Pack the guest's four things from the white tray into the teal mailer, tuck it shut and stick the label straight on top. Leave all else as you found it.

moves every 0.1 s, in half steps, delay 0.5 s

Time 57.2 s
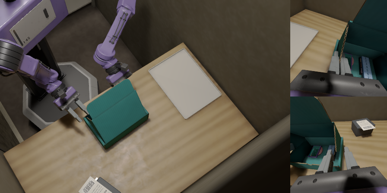C569 R455846357567547442438493422035e408739373 L504854384554553435426495433006e499821500

R506490480481456506500e496498499
R507492482480456504503e497500496
R509492486480454504500e494502491
R509494486480454504500
R510492488481454506500
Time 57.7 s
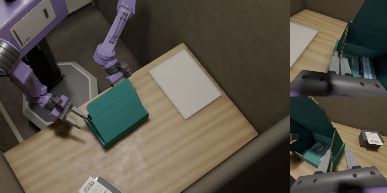C569 R455844352582542461467479408038e405737372 L504854384554553435426495433006e499821500

R510494488481456506500
R512492489481456506500
R513494491481456506500
R511494492480454504500e498504488
R510494490480454504500
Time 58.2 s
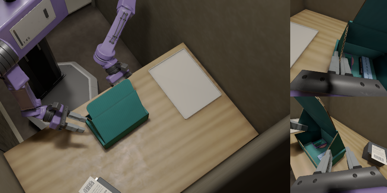C569 R456843349589541480495467406041e404737371 L504854384554553435426495433006e499822500

R508494490480454504500
R508494490483458506500
R507496493485466505500
R505498495491474504500
hold
